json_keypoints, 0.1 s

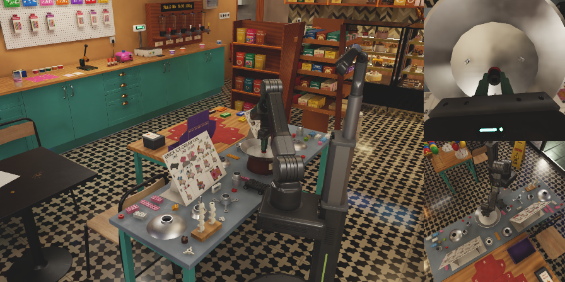R 253 -586 146, 0 0 -100, 33 94 0, 24. Base. Camera -21 1440 1093, 27 -87 -41, -96 -29 0
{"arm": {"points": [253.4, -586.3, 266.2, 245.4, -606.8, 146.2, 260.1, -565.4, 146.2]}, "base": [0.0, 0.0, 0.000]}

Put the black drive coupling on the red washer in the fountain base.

{"arm": {"points": [253.6, -586.6, 268.3, 242.8, -615.0, 148.3, 263.1, -557.6, 148.3]}, "base": [0.0, -0.1, 0.000]}
